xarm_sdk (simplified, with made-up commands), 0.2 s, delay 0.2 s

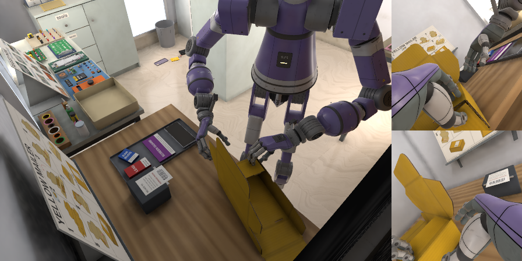R 375 -162 94, 38 81 -45, 91 -42 2, 70, tips 15 4 124, 21 89 125, 4 89 125, -12 89 122. L 371 -23 79, 36 -40 -84, -43 73 -54, 31, tips 15 -23 124, 21 -70 125, 4 -70 126, -12 -70 122. Base. Camera 1012 45 883, -64 -30 -71, -35 93 -8
right.set_servo_cartesian([374.9, -161.8, 93.8, 177.1, -63.4, 67.9])
right.set_gripper_position(618)
right.move_thumb(15.1, 4.1, 124.3)
right.move_index(21.2, 89.1, 125.5)
right.move_middle(4.2, 88.7, 125.2)
right.move_ring(-12.3, 89.0, 121.7)
left.set_servo_cartesian([371.3, -22.9, 79.4, -147.4, 5.2, -145.9])
left.set_gripper_position(278)
left.move_thumb(15.0, -23.5, 124.1)
left.move_index(20.5, -69.5, 125.1)
left.move_middle(3.6, -70.3, 125.8)
left.move_ring(-12.3, -69.9, 121.8)
base.move(0.0, 0.0, 0.0)

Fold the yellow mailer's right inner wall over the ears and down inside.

right.set_servo_cartesian([353.1, -141.9, 97.3, 162.8, -41.9, 97.0])
right.set_gripper_position(422)
right.move_thumb(15.0, 16.3, 124.2)
right.move_index(21.2, 79.4, 125.4)
right.move_middle(4.2, 79.9, 125.3)
right.move_ring(-12.3, 80.1, 121.7)
left.set_servo_cartesian([371.6, -21.8, 77.3, -147.8, 5.0, -146.0])
left.set_gripper_position(146)
left.move_thumb(15.1, -26.1, 124.0)
left.move_index(20.5, -69.0, 124.9)
left.move_middle(4.4, -66.3, 124.8)
left.move_ring(-12.3, -70.1, 121.8)
